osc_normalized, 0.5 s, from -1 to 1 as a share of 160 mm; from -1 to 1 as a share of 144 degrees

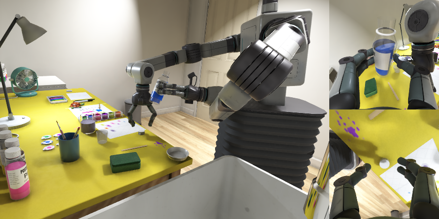R 567 170 60, -1 5 -100, 98 19 0, 59, tips 0 -39 145, 12 37 146, -12 38 147. L 475 259 242, 96 25 8, 27 -91 -30, 36, tips 0 27 145, 12 -26 146, -12 -26 146. Camera 365 1015 404, 11 -95 -30, -99 -14 6

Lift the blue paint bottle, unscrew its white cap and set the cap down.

[0.005, 0.290, 0.569, 0.104, 0.016, -0.051, 0.04, 0.000, 0.000, 0.000, 0.000, 0.000, 0.000, 0.000, 0.000, 0.000, -0.059, 0.000, -0.090, -0.069, 0.007, 0.008, 0.66, 0.000, 0.000, 0.000, 0.000, 0.000, 0.000, 0.000, 0.000, 0.000]
